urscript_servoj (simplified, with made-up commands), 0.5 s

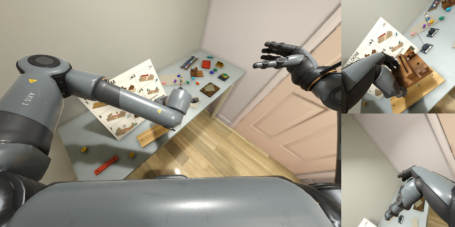R joints -19 44 40 128 -101 46 -117, 483 -321 436, 61 75 -24, 78 -62 6, 96, tips 17 -13 122, 29 106 123, 6 107 125, -18 107 121. L joints 83 38 -96 126 54 -102 135, 452 20 161, -4 10 -99, -87 -50 -1, 64, tips 16 -9 124, 27 -89 125, 6 -90 125, -16 -82 121. Torso joints 726. Base. Camera 121 -2 648, 55 -1 -83, -2 -100 0
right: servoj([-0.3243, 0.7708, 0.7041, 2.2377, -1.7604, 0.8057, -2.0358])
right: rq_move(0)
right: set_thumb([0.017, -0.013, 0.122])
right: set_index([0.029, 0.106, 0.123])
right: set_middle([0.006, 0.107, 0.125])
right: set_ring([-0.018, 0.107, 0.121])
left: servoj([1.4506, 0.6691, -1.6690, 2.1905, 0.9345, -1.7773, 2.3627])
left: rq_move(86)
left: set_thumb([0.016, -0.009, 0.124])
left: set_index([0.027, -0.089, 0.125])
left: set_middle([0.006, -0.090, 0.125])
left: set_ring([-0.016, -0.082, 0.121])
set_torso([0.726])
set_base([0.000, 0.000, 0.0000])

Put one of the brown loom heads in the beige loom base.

right: servoj([-0.3252, 0.7688, 0.7026, 2.2373, -1.7588, 0.8044, -2.0404])
left: servoj([1.3180, 0.5397, -1.7784, 2.0139, 0.8188, -1.7220, 2.4744])
left: rq_move(126)
left: set_thumb([0.020, -0.047, 0.116])
left: set_index([0.025, -0.067, 0.124])
left: set_middle([0.006, -0.074, 0.123])
left: set_ring([-0.016, -0.081, 0.121])
set_torso([0.727])
set_base([0.000, 0.000, -0.0003])
